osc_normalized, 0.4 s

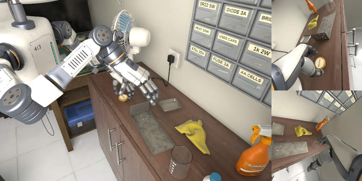R 528 -107 245, 0 0 -100, 100 0 0, 96, tips 15 -12 123, 21 106 124, 4 106 125, -13 107 122, -28 104 102. L 383 137 39, 3 -1 -100, -98 18 -3, 64, tips 15 -7 124, 21 -86 125, 4 -87 125, -12 -88 122, -28 -90 109. Camera 651 -575 617, -22 78 -59, 96 26 -1

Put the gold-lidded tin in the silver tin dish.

[0.000, 0.000, 0.000, 0.000, 0.000, 0.000, -1.00, 0.000, 0.000, 0.000, 0.000, 0.000, 0.000, 0.000, 0.000, 0.000, 0.000, 0.000, 0.000, 0.000, 0.000, 0.000, -0.001, 0.003, -0.092, 0.000, 0.000, 0.000, -0.34, 0.000, 0.000, 0.000, 0.000, 0.000, 0.000, 0.000, 0.000, 0.000, 0.000, 0.000, 0.000, 0.000, 0.000, 0.000]
